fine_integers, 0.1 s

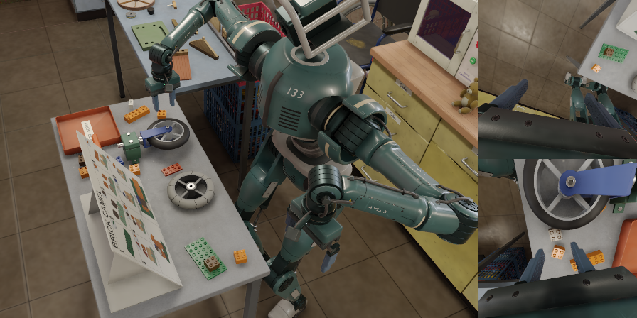R 250 -440 90, 0 -1 -100, 100 -1 0, 51. L 322 372 278, 0 0 -100, 0 -100 0, 110. Base. Camera 811 729 1129, -43 -55 -71, -82 57 5
24991,-44045,9046,22265,22056,-43,5082,32157,37164,27787,31414,16,-4,11000,0,0,0

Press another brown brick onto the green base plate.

24896,-43567,7237,22315,22013,-48,5083,32142,37163,27798,31413,16,-2,11000,-6,-2,0
